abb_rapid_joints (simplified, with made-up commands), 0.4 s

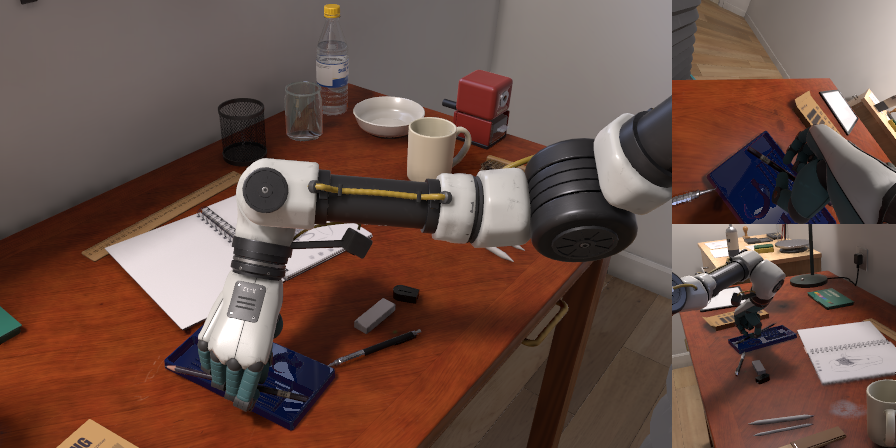R joints 18 27 76 61 -84 -80, 460 -331 7, 6 -3 -100, 31 95 -1, 4, tips 17 33 107, 18 61 107, 7 43 75, -10 40 66, -21 39 60. Torso joints 374. Camera 412 202 586, -7 -83 -56, -100 8 0
MoveAbsJ [18.2,27.0,76.5,60.9,-83.7,-80.1], v10, fine, tool0;
g_MoveTo 3.7;
Set_thumb [17.2,33.2,106.7];
Set_index [18.1,60.7,107.1];
Set_middle [6.6,43.0,74.5];
Set_ring [-9.8,40.4,65.9];
Set_little [-21.4,39.0,59.8];
Set_torso [374.1];

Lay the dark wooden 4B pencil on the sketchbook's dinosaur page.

MoveAbsJ [18.3,26.8,75.5,60.9,-83.4,-80.8], v10, fine, tool0;
g_MoveTo 0.0;
Set_thumb [17.2,38.2,106.7];
Set_index [18.1,56.6,107.9];
Set_middle [6.5,43.1,74.7];
Set_ring [-9.9,40.6,65.4];
Set_little [-20.5,38.8,58.9];
